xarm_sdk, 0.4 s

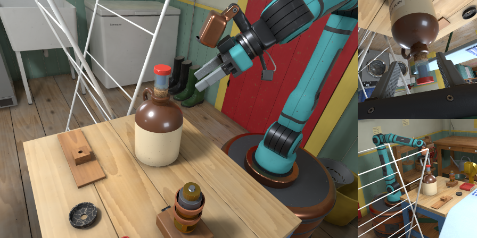R 627 8 1032, 58 -39 -71, 57 82 1, 60. Camera 975 408 1263, -49 -67 -56, -84 54 10
arm.set_servo_cartesian([627.4, 7.6, 1032.5, 179.4, 44.8, 145.2])
arm.set_gripper_position(465)

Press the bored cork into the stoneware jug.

finish()
